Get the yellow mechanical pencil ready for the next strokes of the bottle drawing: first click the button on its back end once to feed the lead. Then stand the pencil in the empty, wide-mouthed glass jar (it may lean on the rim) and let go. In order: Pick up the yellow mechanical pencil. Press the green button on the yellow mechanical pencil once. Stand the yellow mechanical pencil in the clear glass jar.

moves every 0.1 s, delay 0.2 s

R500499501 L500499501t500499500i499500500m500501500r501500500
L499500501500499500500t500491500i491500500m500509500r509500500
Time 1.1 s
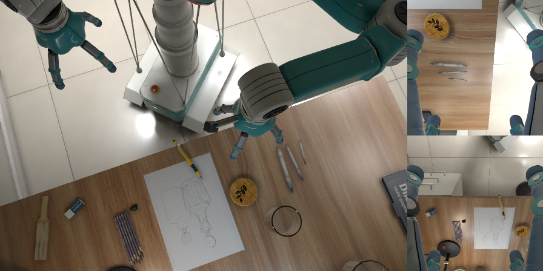C577 R439655326499600500590501456126t500427623i572500623m500572623r428500623e386613374 L523679295500600501410500543126t500573623i573500623m500427623r427500623e585640329

L498502501500497500500t500488500i488500500m500512500r512500500
L495506501500493500500t500489500i489500500m500511500r511500500
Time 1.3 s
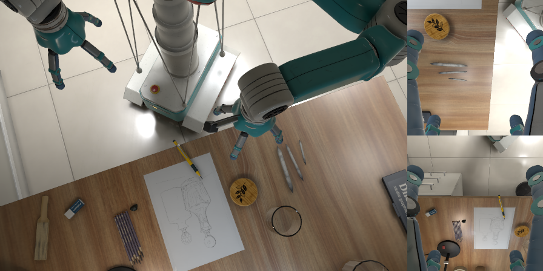C577 R439656326499600500590501456126t500427623i572500623m500572623r428500623e386613374 L523679295501600501409500542126t500570623i570500623m500430623r430500624e584640329

L492511502500489500500t500492500i489500500m500511500r511500500
L489515502500486500500t500494500i489500500m500511500r511500500
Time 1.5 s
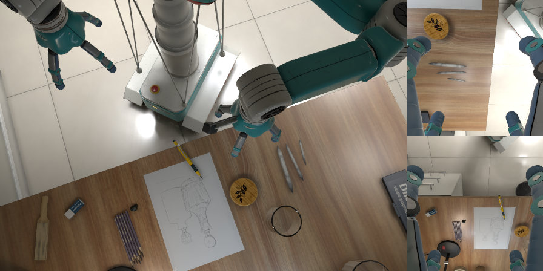C577 R438656326499600500590501456126t500427623i572500623m500572623r428500623e386613374 L522681295501600501407500538109t500561623i561500623m500439623r439500623e584641328

L487518503500484500500t500495500i489500500m500511500r511500500
L486520503500483500500t500495500i489500500m500511500r511500500
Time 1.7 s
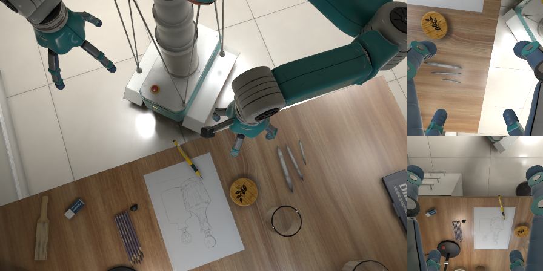C577 R438656326499600500590501456126t500427623i572500623m500572623r428500623e386613374 L519684295501600501404500528099t500557624i555500624m500445624r445500624e583643327

L486520503499482500500t500494500i489500500m500511500r511500500
L486520503499482501500t500492500i489500500m500511500r511500500
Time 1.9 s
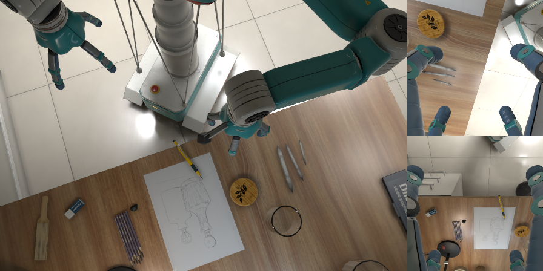C577 R438656326499600500590501456126t500427623i572500623m500572623r428500623e386613374 L516689296501600501401501515090t500554624i549500623m500451623r451500623e581646325

L486520503500482501500t500491500i488500500m500512500r512500500
L486520503500482500500t500491500i488500500m500512500r512500500
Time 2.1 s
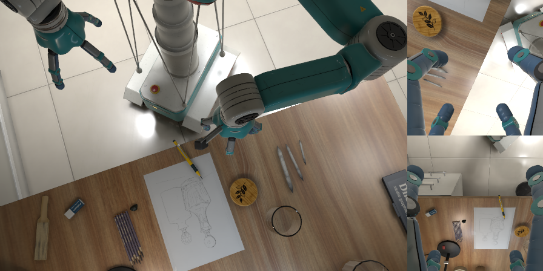C577 R438656326499600500590501456126t500427623i572500623m500572623r428500623e386613374 L513694296500600500400500502079t500550624i542500624m500458624r458500624e579649324

L485519502500482500500t500491500i487500500m500513500r513500500
L486519502500482500500t500488500i489500500m500511500r511500500
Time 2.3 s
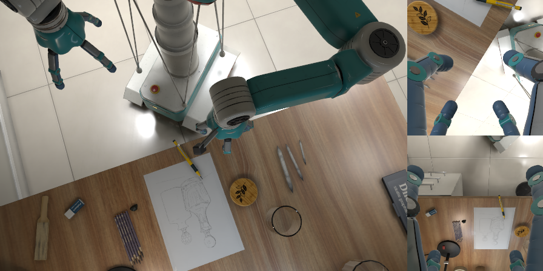C577 R438656326499600500590501456126t500427623i572500623m500572623r428500623e386613374 L510698297500600500401500488066t500544624i536500624m500464624r464500624e577653322

L486519503500482500500t500488500i494500500m500506500r506500500
R501498501 L486520503500482500500t500487499i496500499m500504499r504500499
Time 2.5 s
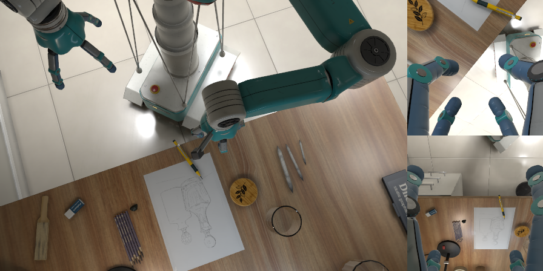C577 R438656326499600500590501456126t500427623i572500623m500572623r428500623e386613374 L507703297500600501403501474053t500538624i529500624m500471624r471500624e574656321

L486520503500482500500t500496499i492500498m500508498r508500498
L486520503499482500500t500489496i480500492m500520492r520500492
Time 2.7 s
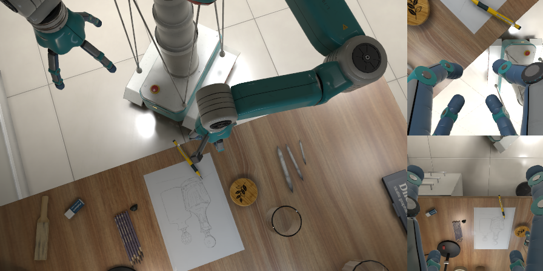C577 R438655326499600500590501456126t500427623i572500623m500572623r428500623e386613374 L503708298501600501408501461043t500530623i526500624m500474624r474500624e571660320

L486519503499482501500t500496499i495500499m500505499r505500499
L486519503500483501500t500489496i489500495m500511495r511500495
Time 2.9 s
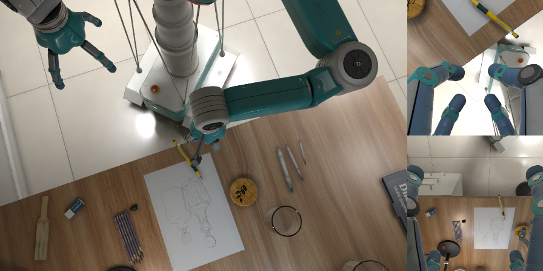C577 R439655326499600500590501456126t500427623i572500623m500572623r428500623e386613374 L500712298501600500414501449032t500526622i519500621m500481621r481500621e569663319

L486520503500483500500t500502502i511500504m500489504r489500504
L486520503500482500500
